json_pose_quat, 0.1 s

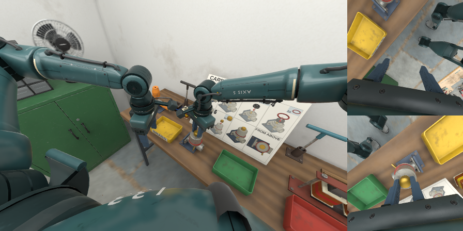R 454 40 120, 1 0 -100, 65 76 0, 25. L 330 198 186, 0 -1 -100, -99 -15 0, 74. Base. Camera 108 28 525, 69 25 -68, 33 -94 0
{"right": {"position": [0.454, 0.040, 0.120], "rotation": [0.003, 0.349, 0.937, 0.001], "gripper": 0.025}, "left": {"position": [0.330, 0.198, 0.186], "rotation": [0.003, 0.758, -0.652, 0.001], "gripper": 0.074}, "base": [0.000, 0.000, 0.000]}

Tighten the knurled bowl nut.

{"right": {"position": [0.453, 0.041, 0.121], "rotation": [0.003, 0.359, 0.933, 0.002], "gripper": 0.016}, "left": {"position": [0.329, 0.198, 0.186]}}
